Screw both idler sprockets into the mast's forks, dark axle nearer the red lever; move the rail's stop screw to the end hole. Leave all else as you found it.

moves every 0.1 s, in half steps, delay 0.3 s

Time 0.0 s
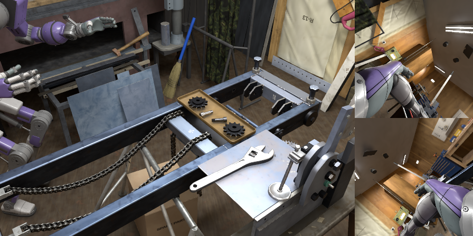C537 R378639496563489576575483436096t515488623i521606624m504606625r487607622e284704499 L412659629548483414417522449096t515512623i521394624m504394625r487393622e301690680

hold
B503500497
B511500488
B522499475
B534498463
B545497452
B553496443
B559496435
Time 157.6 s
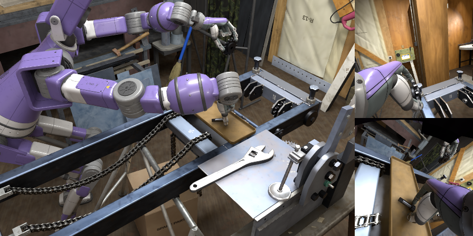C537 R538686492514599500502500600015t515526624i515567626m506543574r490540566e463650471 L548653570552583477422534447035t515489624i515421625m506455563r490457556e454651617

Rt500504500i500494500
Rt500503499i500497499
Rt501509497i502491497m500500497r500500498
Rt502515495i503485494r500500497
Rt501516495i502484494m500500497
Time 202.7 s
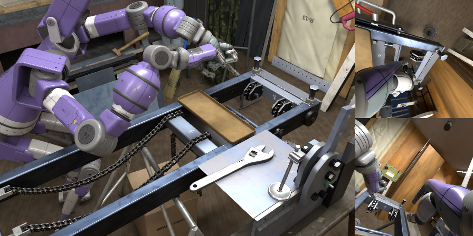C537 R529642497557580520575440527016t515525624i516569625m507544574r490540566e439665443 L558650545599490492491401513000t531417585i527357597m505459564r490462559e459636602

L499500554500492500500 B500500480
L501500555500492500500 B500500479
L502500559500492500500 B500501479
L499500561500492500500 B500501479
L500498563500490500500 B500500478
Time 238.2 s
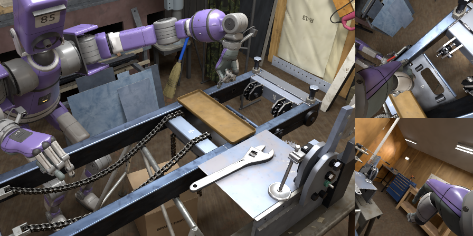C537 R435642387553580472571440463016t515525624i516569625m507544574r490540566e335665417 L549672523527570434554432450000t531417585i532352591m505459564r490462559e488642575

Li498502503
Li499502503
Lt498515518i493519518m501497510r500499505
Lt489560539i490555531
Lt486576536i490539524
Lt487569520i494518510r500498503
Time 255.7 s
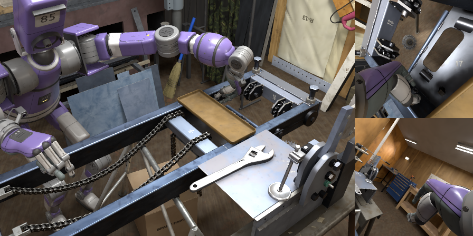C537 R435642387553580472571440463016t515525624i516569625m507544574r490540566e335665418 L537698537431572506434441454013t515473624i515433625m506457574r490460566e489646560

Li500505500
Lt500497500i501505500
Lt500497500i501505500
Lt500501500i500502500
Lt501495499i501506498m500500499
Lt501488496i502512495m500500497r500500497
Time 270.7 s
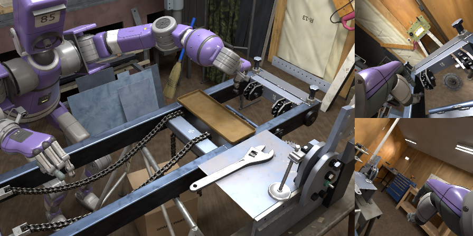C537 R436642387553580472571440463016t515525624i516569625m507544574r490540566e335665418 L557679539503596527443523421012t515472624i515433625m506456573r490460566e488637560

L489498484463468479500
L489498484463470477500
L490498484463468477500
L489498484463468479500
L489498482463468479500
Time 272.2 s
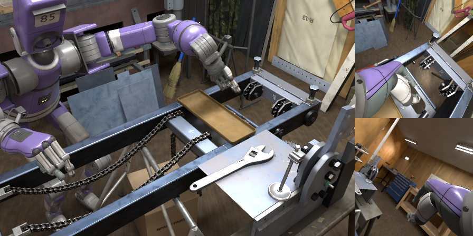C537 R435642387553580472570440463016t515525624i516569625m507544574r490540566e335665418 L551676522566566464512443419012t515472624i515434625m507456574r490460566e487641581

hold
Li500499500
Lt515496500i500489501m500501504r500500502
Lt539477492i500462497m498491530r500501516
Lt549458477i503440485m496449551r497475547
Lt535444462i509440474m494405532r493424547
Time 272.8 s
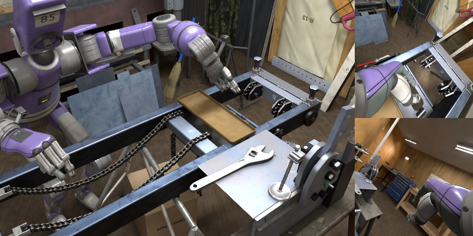C537 R435642387553580472571440463016t515525624i516569625m507544574r490540566e335665418 L551676522569563464514440422012t515472624i515433625m507456574r490460566e487642581

Lt502444457i510465479m500407500r493403517
Lt487462470i508485487r496421483
Lt490484486i504493493r499471486
Lt496497498i503500500m501500500r500494495
Lt497507509i503510509m500548519r501522513
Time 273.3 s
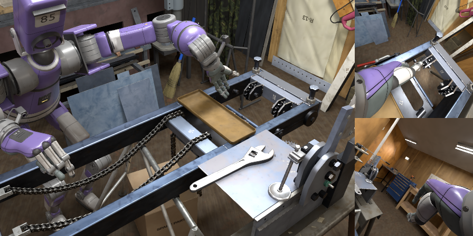C537 R436642387553580472571440463016t515525624i516569625m507544574r490540566e335665418 L551676522569563464514440422029t565406582i524363603m502361615r483377614e487642581

Lt491515516i502524519m501596498r504574511
Lt482520517i501527518m501595457r507598473
Lt480517510m501555442r506572441
Lt485508503i500510505
Lm500501488
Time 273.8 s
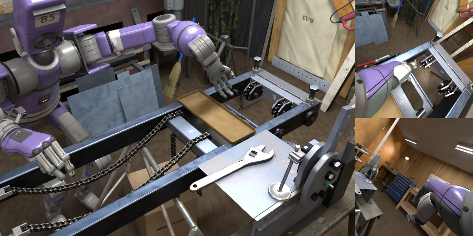C537 R435642387553580472571440463016t515525624i516569625m507544574r490540566e335665418 L551676522569563464514440422000t551408588i528375614m505430620r485413620e487642581

Lt499503501m500500493r500499494
Lt500503501i496500500m500499495
Li496492497
hold
Li499493496
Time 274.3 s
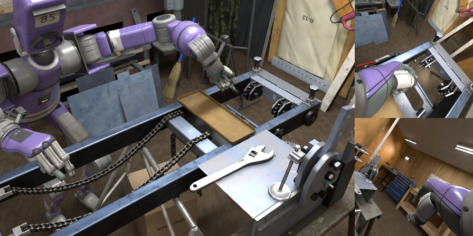C537 R435642387553580472571440463016t515525624i516569625m507544574r490540566e335665418 L551676522569563464514440422000t533420594i528390622m505460566r490463559e487642581

Li500496498
Li500496497
Li500495497
hold
Li500494496
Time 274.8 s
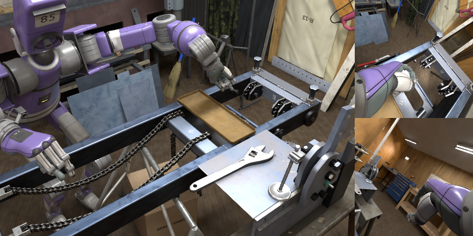C537 R435642387553580472571440463016t515525624i516569625m507544574r490540566e335665418 L551676522569563464514440422000t533422594i525380617m506460564r490462559e487642581

Li500495497
Li500495497
Li500497497
Li501497498
Li500497498
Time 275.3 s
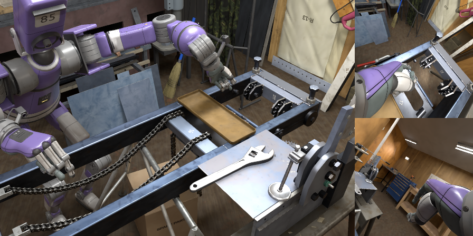C537 R435642387553580472571440463016t515525624i516569625m507544574r490540566e335665418 L551676522569563464514440422000t533422594i525372612m506460564r490462559e487642581

Li501497498
Li500497498
Li501497498
hold
Li500497498
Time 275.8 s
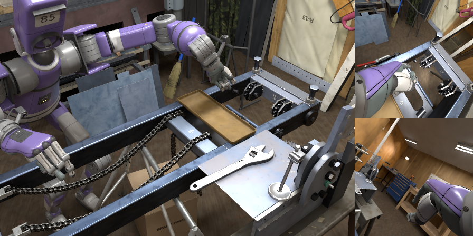C537 R435642387553580472571440463016t515525624i516569625m507544574r490540566e335665418 L551676522569563464514440422000t533422594i525368609m506460564r490462559e487642581

hold
Li500497498
Li500498498
Li500498498
hold
hold
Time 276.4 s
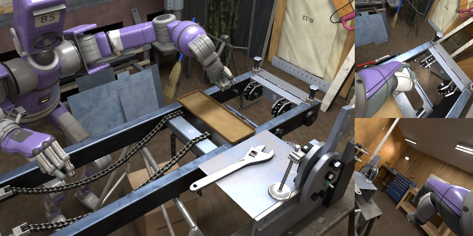C537 R435642387553580472571440463016t515525624i516569625m507544574r490540566e335665418 L551676522569563464514440422000t533422594i526364605m506460564r490462559e487642581

hold
Li501497498
hold
Li500498498
Li500498497
Li500498497
Li500498497
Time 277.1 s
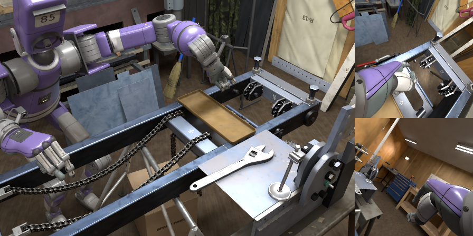C537 R435642387553580472571440463016t515525624i516569625m507544574r490540566e335665418 L551676522569563464514440422000t533422594i526363604m506460564r490462559e487642581

Li500496496
Li500498498
Li500499499
hold
hold
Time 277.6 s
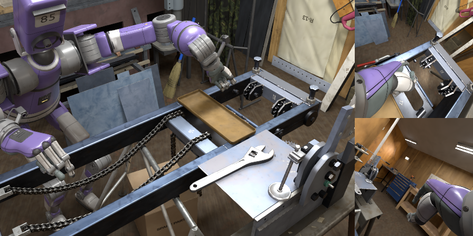C537 R435642387553580472571440463016t515525624i516569625m507544574r490540566e335665418 L551676522569563464514440422000t533422594i526359599m506460564r490462559e487642581

L506514506
L515532511
L526550517
L529560520
L529562520
L527554519
L524546518
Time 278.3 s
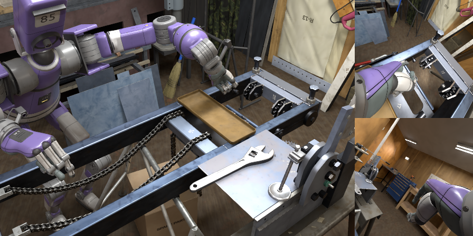C537 R435642387553580472571440463016t515525624i516569625m507544574r490540566e335665418 L554682524569563464514440422000t533422594i526358599m506460564r490462559e487644582

L520538517
L517534514
L515532511
L512526508
L508514507
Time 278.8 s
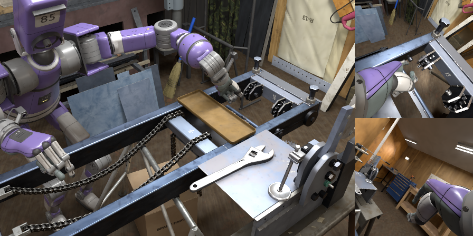C537 R435642387553580472571440463016t515525624i516569625m507544574r490540566e335665418 L561696529569563464514440422000t533422595i526358599m506460564r490462559e487649584

L510504508
L512492508e497490503
L503480503
L493468496i502499499
L490464492500502500500i506499499
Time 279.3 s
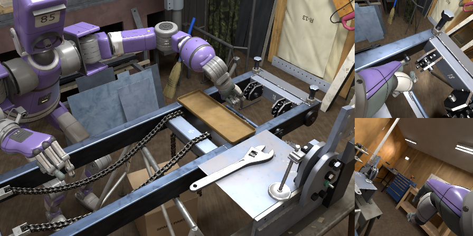C537 R435642387553580472571440463016t515525624i516569625m507544574r490540566e335665418 L564701531569563464514440421000t533422594i526358599m506460564r490462559e487651584

L488464492i506498498
L486466491
L487468489i504500500
L485482489
L485500489
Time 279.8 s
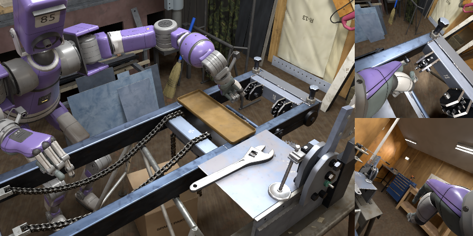C537 R435642387553580472571440463016t515525624i516569625m507544574r490540566e335665417 L562695530569562463514439422000t533422594i523356597m506460564r490462559e487648584

L495520496
L508536507
L520548515
L525548519
L524528518
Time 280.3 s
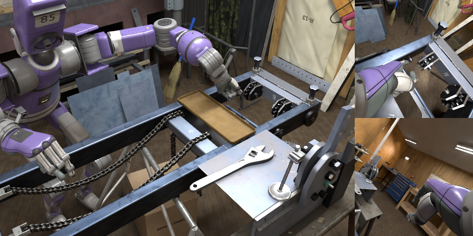C537 R435642387553580472571440463016t515525624i516569625m507544574r490540566e335665418 L559693528569563463514439422000t533422595i527356597m506460564r490462559e487648584

L517500512
L503480503
L495468496i503500500
L490464492i503500500
L488466492
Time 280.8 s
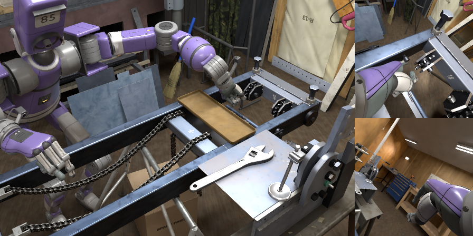C537 R436642387553580472571440463016t515525624i516569625m507544574r490540566e335665418 L564701532569563463514439422000t533422595i526356597m506460564r490462559e487651584

L486466491
L487466489
L485480489
L485500489e501494498
L495522496e501496498
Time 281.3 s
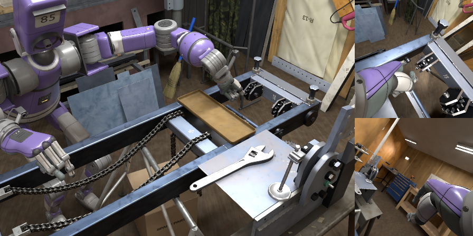C537 R436642387553580472571440463016t515525624i516569625m507544574r490540566e335665417 L561693530569562463514439422000t533422595i524356596m506460564r490462559e487649584

L507536504e500504500
L518546514e503518499
L525548521e503518499
L524528518
L517500512
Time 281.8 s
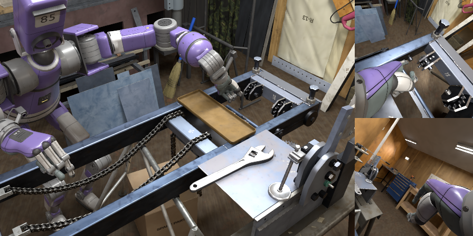C537 R436642387553580472571440463016t515525624i516569625m507544574r490540566e335665418 L560695529569563463513439422000t533422595i527356597m506460564r490462559e487648584

L503480503
L495468496i502500500
L490464492i503500500
L488464492
L486466491
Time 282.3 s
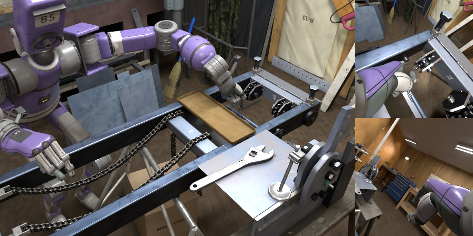C537 R435642387553580472571440463016t515525624i516569625m507544574r490540566e335665418 L564700532569563463514439422000t533422594i524356597m506460564r490462559e487650584

L486468491
L485482489
L485500489
L495522496
L506534506
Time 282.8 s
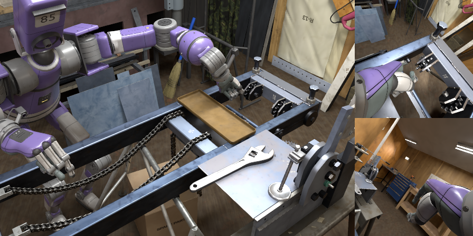C537 R436642387553580472571440463016t515525624i516569625m507544574r490540566e335665418 L561691530569562463514439422000t533422595i524356596m506460564r490462559e487647584

L508526507
hold
hold
hold
L512522508
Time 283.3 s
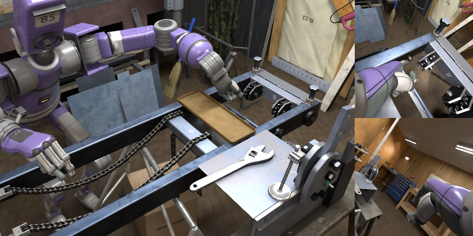C537 R436642387553580472571440463016t515525624i516569625m507544574r490540566e335665418 L560696529569563463514439422000t533422595i527356596m506460564r490462559e487649584

L524540518
L524528518
L517502512
L503480503
L495470496i502500500
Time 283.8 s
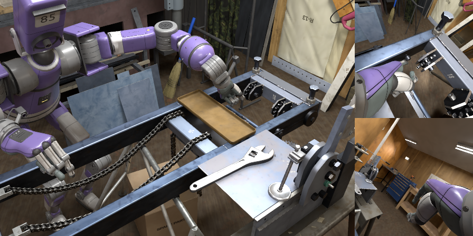C537 R436642387553580472571440463016t515525624i516569625m507544574r490540566e335665418 L563701531569563463514439422000t533422595i527356596m506460564r490462559e487650584

L490464492i503500500
L486464491
L486466491
L486470491
L485482489e501486496
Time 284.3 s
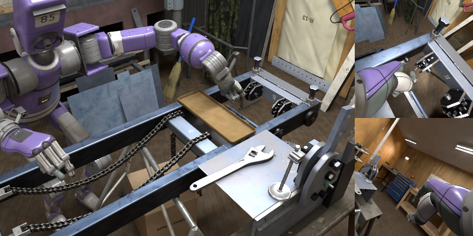C537 R435642387553580472571440463016t515525624i516569625m507544574r490540566e335665418 L562696531569562463514439422000t533422595i523356596m506460564r490462559e487650584

L485500489
L495520496
L508536507
L520548515
L525548519
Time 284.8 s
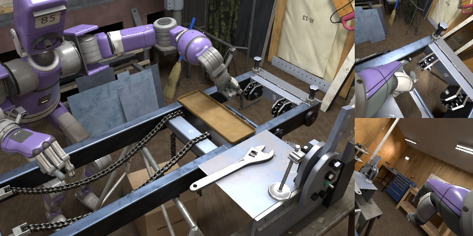C537 R435642387553580472571440463016t515525624i516569625m507544574r490540566e335665417 L559692528569563463513439422000t533422595i527356596m506460564r490462559e486647585

L524528518
L517502514
L503480503
L495470496i502500500
L490464492i503500500
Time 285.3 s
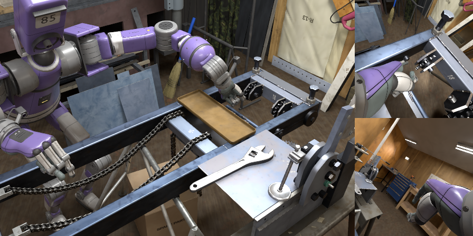C537 R436642387553580472571440463016t515525624i516569625m507544574r490540566e335665417 L564701532569563463514439422000t533422595i526356596m506460564r490462559e487650584

L488464492
L486464491
L484468491
L483482488
L485500489
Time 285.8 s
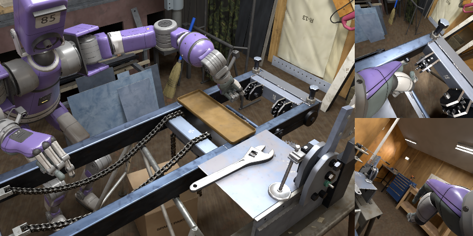C537 R436642387553580472571440463016t515525624i516569625m507544574r490540566e335665417 L562694531569562463514439422000t533422595i523356596m506460564r490462559e487649585

L495520496
L508536507
L520548515
L527548519
L527524519
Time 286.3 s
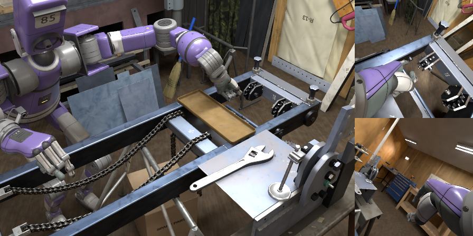C537 R435642387553580472571440463016t515525624i516569625m507544574r490540566e335665417 L559694529569563463513439422000t533422595i526356596m506460564r490462559e487648585

L522496516e497492501
L508478507
L498468499i503500500
L491462495
L487460494
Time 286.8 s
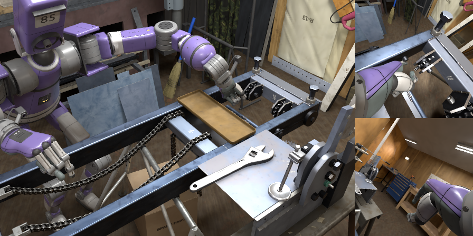C537 R435642387553580472570440463016t515525624i516569625m507544574r490540566e335665417 L564700532569563463514439422000t533422595i521356596m506460564r490462559e487651584

L486462491
L486468491
L481482487
L479502487i504500500
L491522495
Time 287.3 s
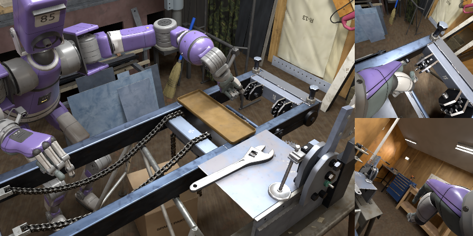C537 R436642387553580472571440463016t515525624i516569625m507544574r490540566e335665418 L561692531569562463514438423000t533422595i521356596m506460564r490462559e486648585

L505534504
L509526505
hold
hold
hold
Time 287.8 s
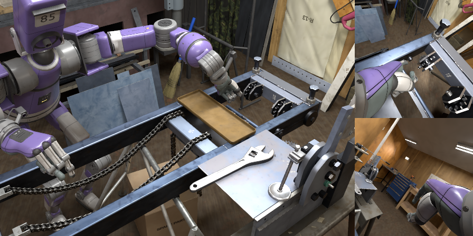C537 R436642387553580472571440463016t515525624i516569625m507544574r490540566e335665418 L560695529569563463514439422000t533422595i525356596m506460564r490462559e486648585

L511522510
L524540518
L527528521
L520500515
L515488511
L517488512
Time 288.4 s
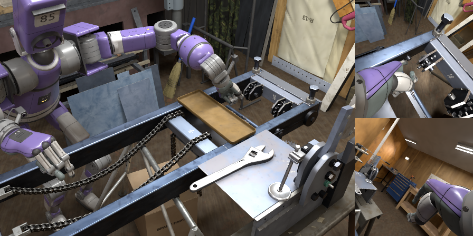C537 R435642387553580472571440463016t515525624i516569625m507544574r490540566e335665418 L562700531569563463514439422000t533422595i525356596m506460564r490462559e487650585

L514488509i504500500
L508488507
L504486506i508500501
L501480503
L496472499
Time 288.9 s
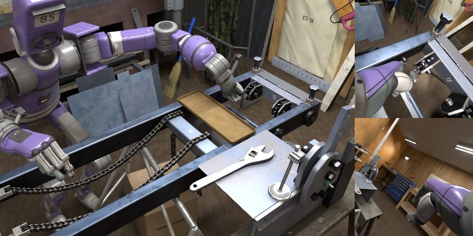C537 R435642387553580472570440463016t515525624i516569625m507544574r490540566e335665418 L565700533570562464515438423000t533422595i516356595m506460564r490462559e487651584

L490468497i505500500
L487470494
L486472491
L482474490
L481478487i504499500
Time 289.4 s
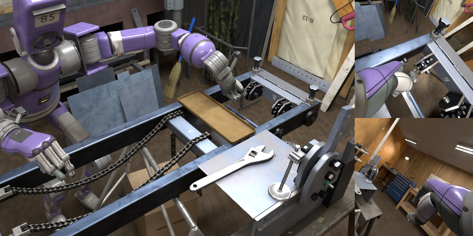C537 R436642387553580472571440463016t515525624i516569625m507544574r490540566e335665418 L564696532570562464515438423000t533422595i516357596m506460564r490462559e487650585

L481490487e501490498
L480500485i502500500e501494496
L482494484e502496494
L486480485e499488496
L483464482e501482492
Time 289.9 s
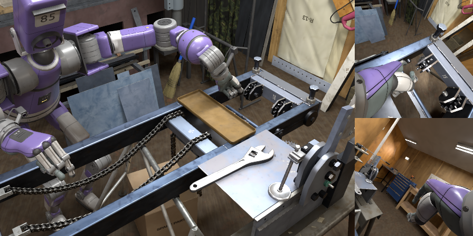C537 R436642387553580472571440463016t515525624i516569625m507544574r490540566e335665418 L560691530569562463514439422000t533422595i520356596m506460564r490462559e486647585

L480458479e502482488
L481460481e501488490
L485468487
L492482493
hold
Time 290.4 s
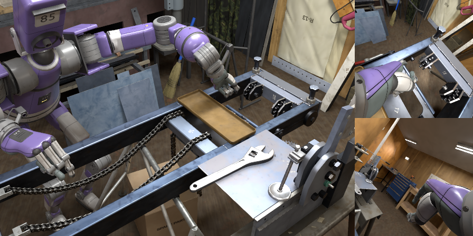C537 R435642387553580472571440463016t515525624i516569625m507544574r490540566e335665418 L555684525569563463513439422000t533422595i521356596m506460564r490462559e486644583

hold
L494486500
L485468499498500499500
L475452498496498499500
L469446498492496499500
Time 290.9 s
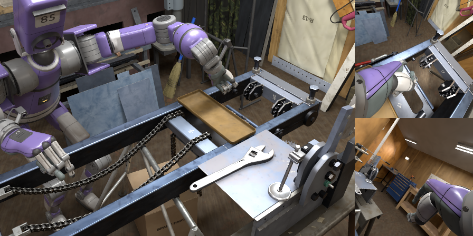C537 R436642387553580472571440463016t515525624i516569625m507544574r490540566e335665417 L553680523569563463513439422000t533422595i521356596m506460564r490462559e487643582

L462452500485492499500
L461462504477488499500
L460474508472486497500
L458480507470484496500
L458484505467484498500
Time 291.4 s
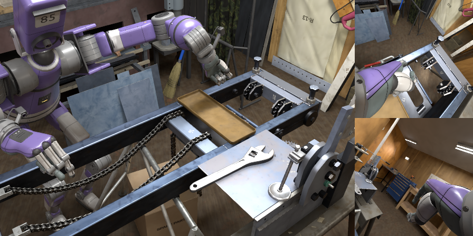C537 R435642387553580472571440463016t515525624i516569625m507544574r490540566e335665417 L546669523570560461515434426000t533422595i521356596m506460564r490462559e485640585

L458486505465484497500
L460486508467484498500
L460484508467484498500
L460486506467484498500
L460486506467484498500
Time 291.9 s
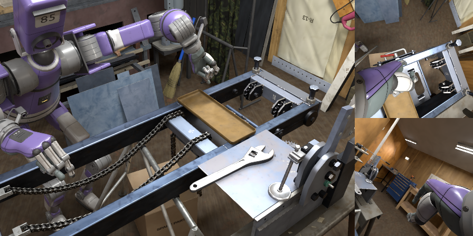C537 R435642387553580472571440463016t515525624i516569625m507544574r490540566e335665417 L535662524578545457522416451000t533422595i521356596m506460564r490462559e482643595

L458486505467484498500
L458484505467484498500
L458486505467482498500
L460484506467484498500
L458484505465484497500
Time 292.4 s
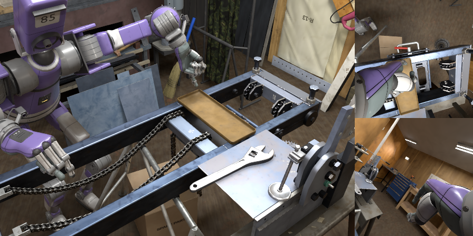C537 R436642387553580472571440463016t515525624i516569625m507544574r490540566e335665417 L524658526586530458524405482000t533422595i521356596m506460564r490462559e477646605

L460484506465484497500
L463486505469484498500
L465488503473486498500
L472490501478488497500
L483494501484492499500
